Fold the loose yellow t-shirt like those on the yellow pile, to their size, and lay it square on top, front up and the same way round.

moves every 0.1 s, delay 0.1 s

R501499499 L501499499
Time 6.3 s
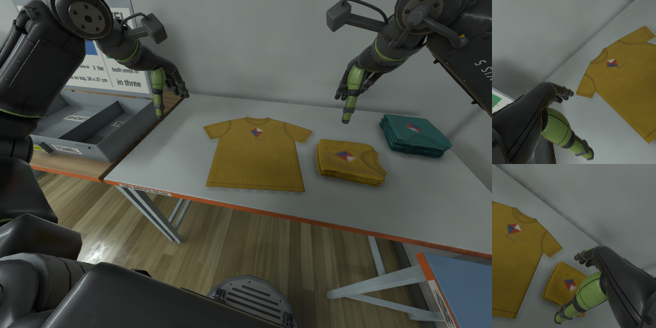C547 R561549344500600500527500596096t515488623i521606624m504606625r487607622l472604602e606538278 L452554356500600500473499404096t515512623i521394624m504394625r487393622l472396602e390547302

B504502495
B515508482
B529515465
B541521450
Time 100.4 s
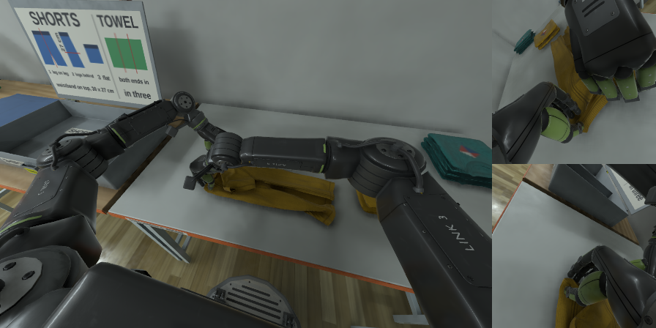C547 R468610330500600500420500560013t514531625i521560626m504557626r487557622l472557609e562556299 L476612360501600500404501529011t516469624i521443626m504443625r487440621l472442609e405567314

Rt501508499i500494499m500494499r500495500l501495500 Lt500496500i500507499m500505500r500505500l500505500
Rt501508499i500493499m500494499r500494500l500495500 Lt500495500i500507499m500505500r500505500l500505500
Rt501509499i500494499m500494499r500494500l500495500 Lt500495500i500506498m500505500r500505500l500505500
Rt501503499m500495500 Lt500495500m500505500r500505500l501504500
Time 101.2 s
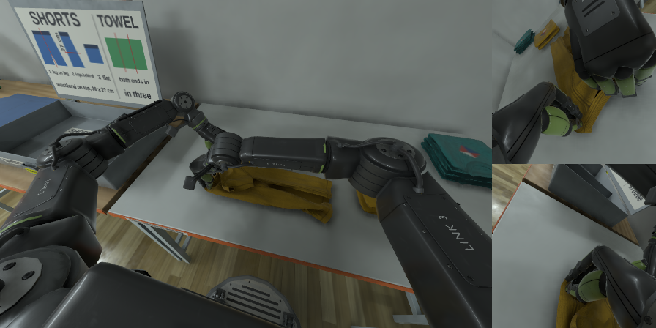C547 R468610331500600500420500560000t514535625i521551626m504551626r487548622l472549609e562556299 L476612360501600500404501529000t514463626i521452625m504451626r487452622l473451609e405567314

Lt503477491i499509497m501508497
Lt505466483i498515493m501511494
Lt505464481i497517492m501511493
Rt506538482
Rm502488494 Lt505468483i498516492
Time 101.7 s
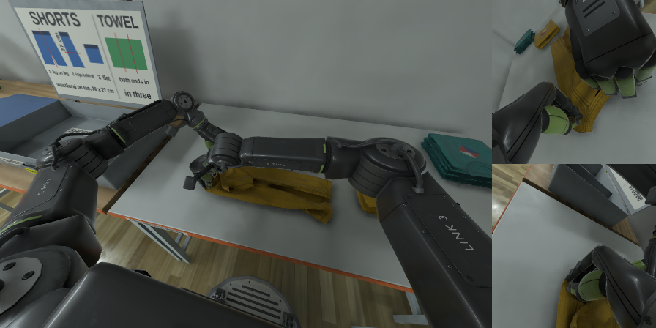C547 R468610331500600500420500560000t514537625i521551626m503552626r487548622l472549609e562556299 L476612360501600501404500529000t515457624i521453624m505451627r487453622l473451609e405567314

hold
Rt506538481i498479490m501487493
hold
L501500499
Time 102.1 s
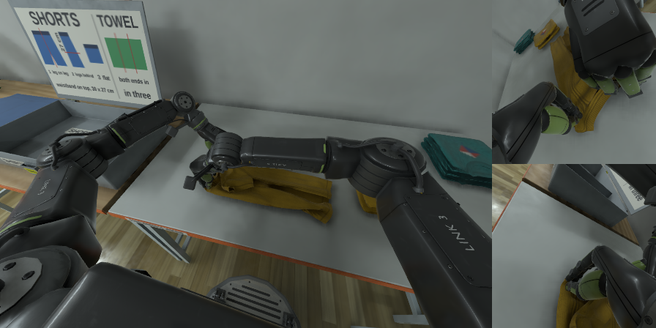C547 R468610331500600500420500560000t515538625i521552626m507553627r487548622l472549609e562556299 L476612360500600500404500529000t514454623i521451625m507452626r487453622l473451609e405567314

R501500498m498487493 L501498499499500500500m498511494
R501497498 L501495498
R502493498500500500500 L502491498500500499500
R503488498500500499500 L503488498500500498500
R503486497499500499500 L503486498
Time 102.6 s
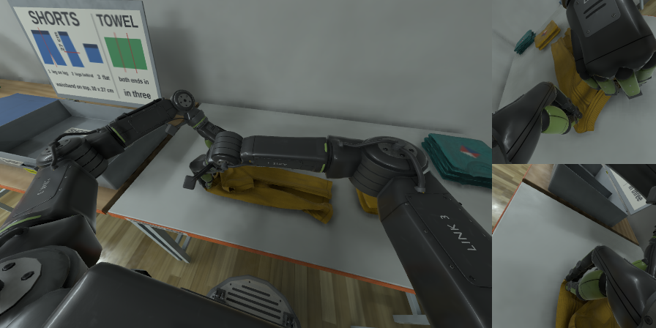C547 R469609330500600500420500560000t515538625i521552626m507553627r487548622l472549609e563555299 L477611359501600500404501529000t512452622i521451625m503451626r487453622l473451609e405567313

R502485497 L502485498500500498500
R502486498 L502485498499500498500e499492501
R503486499500500499500 L502486498499500498500t507473485e500494501
R503486499 L502487499t503503502i500499500m501499499r500496500l500496500e501498501
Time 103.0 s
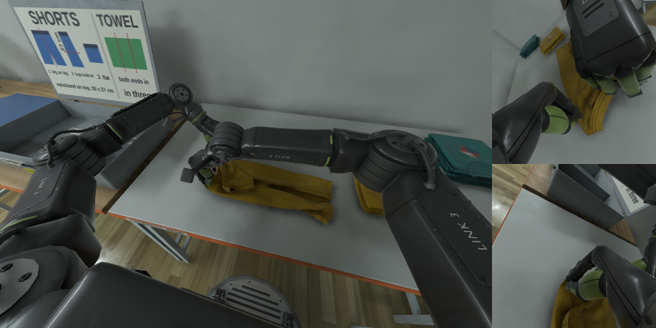C547 R470603329501600499420502560000t515538625i521552626m507553627r487548622l472549609e563551299 L478605359504600499404504529000t512452622i521451625m503451626r487453622l473451609e405565314

R502488498499500499500 L503488498500500498500e501496502
R502491498 L502490498t503501501i500501500e500497501
R501492499 L501492499t502493497i500506498m500502498r500499500
Lt502496497i500505498
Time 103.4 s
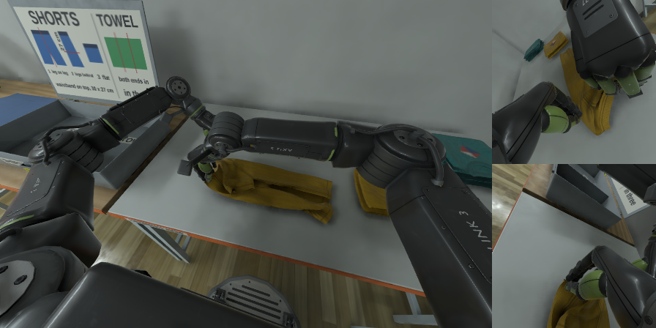C547 R470598329503600498420503559000t515538625i521552626m507553627r487548622l472549609e563548299 L478600359507600498404507529000t513454624i522448626m504449626r487449621l473447609e405563314

Lt501501499i500503499m500501499
Lt501503500i499501499m500500499
R501499498 Lt501501500i499502500m499500500
Lm499500500
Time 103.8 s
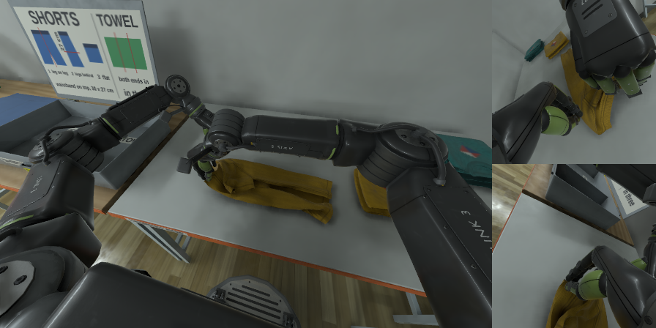C547 R471598329503600498420503559000t515538625i521552626m507553627r487548622l472549609e563548298 L478599359507600498404507528000t513454622i522449626m503450625r487449621l473447609e405563314

R501499499 Lt501501500i500501500m500499500r500499500
R500501499 L500499499500501500500t501509501i501493501m500493501r500493501l499493501
R499504499 Lt500520501i501483501m500483501r500483501l498485501
R498506498 L500499499500502501500t501525501i502480500m500482501r500479501l499483500
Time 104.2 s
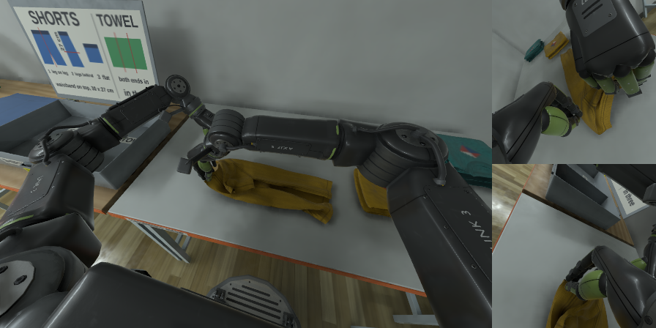C547 R471598329503600498420503559000t515538625i521552626m507553627r487548622l472549609e563548299 L478599359507600498405507529000t513456622i522448626m503448625r487447622l473446609e405563314

R498507498501500501500 L500499500500503502500i500484500m501488499r500485499l501485499
R498508498 L499498500501504502500i499490499m501491499r500492499l501490499
R498509499501500501500 L499498500501504501500t500503500
R497509498501500501500 L499498500501503501500i499498499
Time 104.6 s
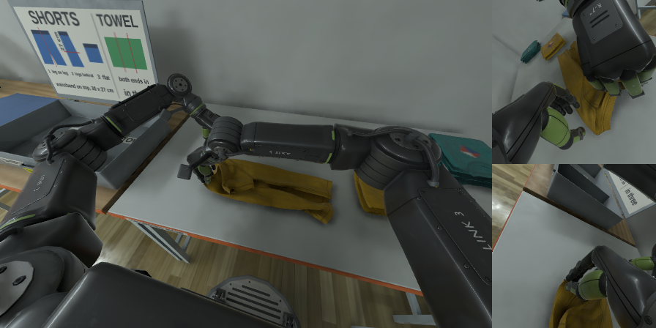C547 R469601329502600499420502559000t515538625i521552626m507553627r487548622l472549609e563550299 L478599359505600498406505533036t514480623i523428626m503430625r487428622l472427609e406563315

R497509498501500501500 L499499500501503502500t500500501i499500500
R498508498 L499499500500503502500t501499501i499501500
R498507499501500501500 L500499499500503501500
R499505499 L500499499
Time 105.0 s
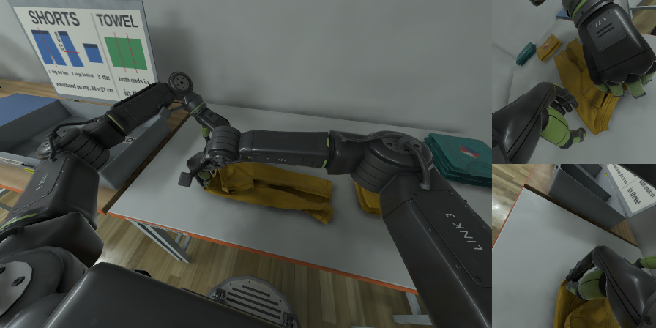C547 R468606329501600500420501559000t515538625i521552626m507553627r487548622l472549609e562552299 L477599360503600499407503538039t514481624i522426626m503427625r487427622l472424609e408562316

R499504498 L500499499501502501500
hold
hold
hold
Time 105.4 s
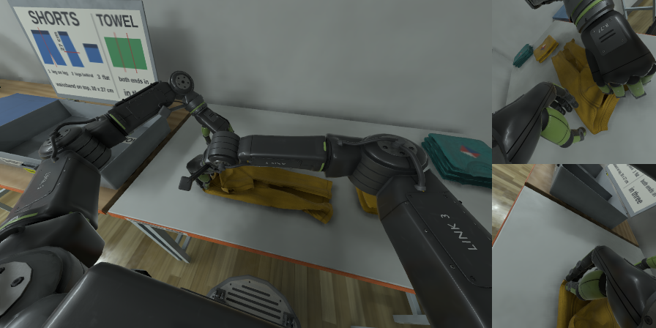C547 R467608329500600500420500559000t515538625i521552626m507553627r487548622l472549609e561554299 L477599360502600499409502540038t515480624i521426626m503426625r487427622l472424609e408562317

L501501497500498500500
L502504496500496500500
L503508495500494500500
L504510494500493500500
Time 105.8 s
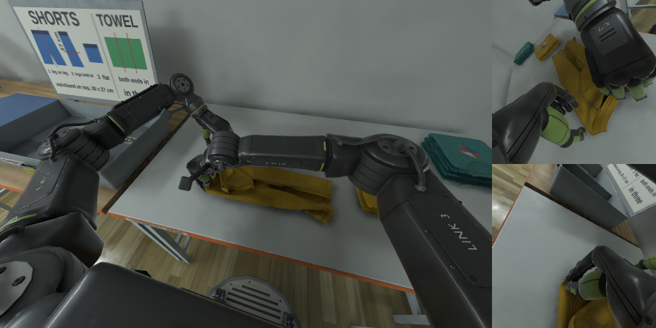C547 R467608329500600500420500559000t515538625i521552626m507553627r487548622l472549609e561554299 L477601359502600499407502537038t515480624i521426626m503426625r487427622l472424609e407563316

L503512494500495500500
L502513496500496500500
L502513497
L501512498500499499500
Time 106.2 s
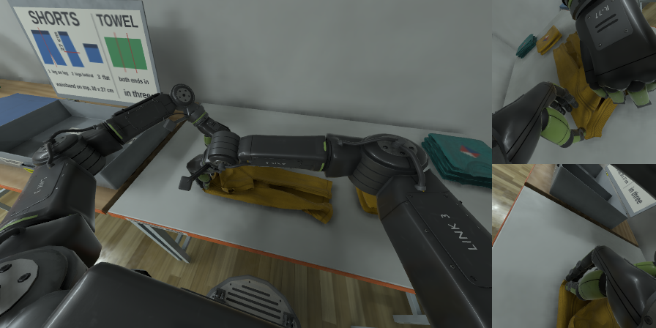C547 R467608329500600500420500559000t515538625i521552626m507553627r487548622l472549609e561554299 L478607357502600499404502529038t515480624i521426626m503426625r487427622l472424609e405565314

L500509499
L500506499
L501503499
hold
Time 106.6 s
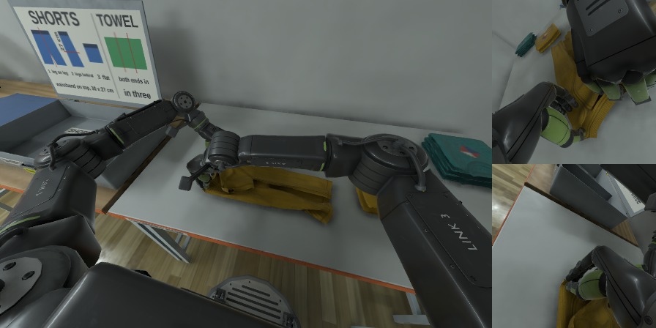C547 R467608329500600500420500559000t515538625i521552626m507553627r487548622l472549609e561554299 L478611357503600499404503529038t515480624i521426626m503426625r487427622l472424609e404567313

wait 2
L500500499
L500501499
L501501499500499500500
hold
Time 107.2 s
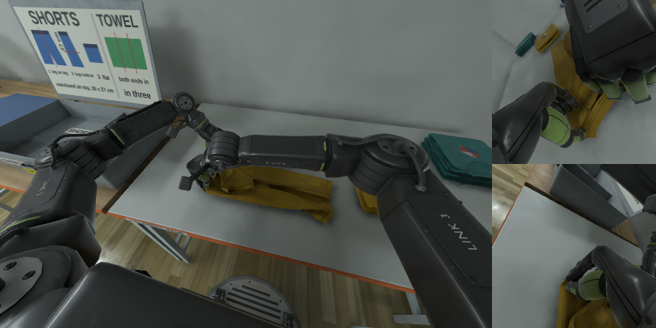C547 R467608329500600500420500559000t515538625i521552626m507553627r487548622l472549609e561554299 L478612357503600499404503529038t515480624i521426626m503426625r487427622l472424609e404568313

hold
hold
L500500499
L500501499
Li500500499
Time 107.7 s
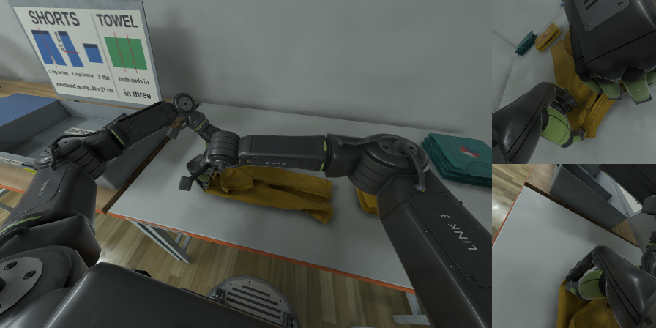C547 R467608329500600500420500559000t515538625i521552626m507553627r487548622l472549609e561554299 L478612357503600499404503528038t515480624i521427626m503427625r487427622l472424609e404568313

Lm501500500
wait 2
L501501498i499501500
hold
L500501499
Li500500501
